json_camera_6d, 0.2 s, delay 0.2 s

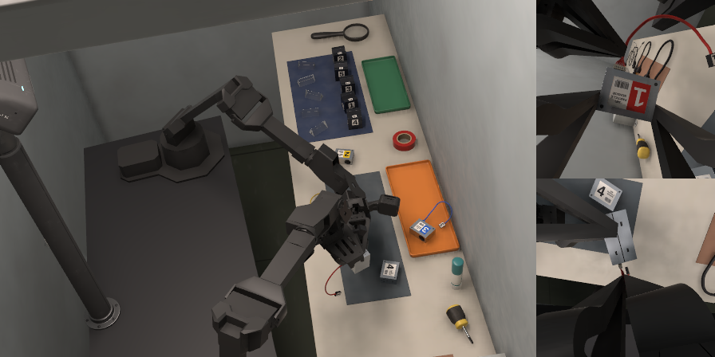R 160 181 1572, 19 65 73, 48 59 -65, 1. L 209 169 1608, 14 78 -61, 7 61 79, 49. Camera 1449, -14 -67 -73
{"right": {"position": [0.160, 0.181, 1.572], "rotation": [0.854, -0.480, 0.202, 0.483, 0.585, -0.651], "gripper": 0.001}, "left": {"position": [0.209, 0.169, 1.608], "rotation": [-0.988, 0.151, -0.028, 0.071, 0.611, 0.788], "gripper": 0.049}}

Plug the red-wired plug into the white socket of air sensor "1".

{"right": {"position": [0.161, 0.179, 1.573], "rotation": [0.852, -0.485, 0.197, 0.484, 0.587, -0.649], "gripper": 0.000}, "left": {"position": [0.209, 0.169, 1.608], "rotation": [-0.988, 0.152, -0.029, 0.071, 0.610, 0.789], "gripper": 0.039}}
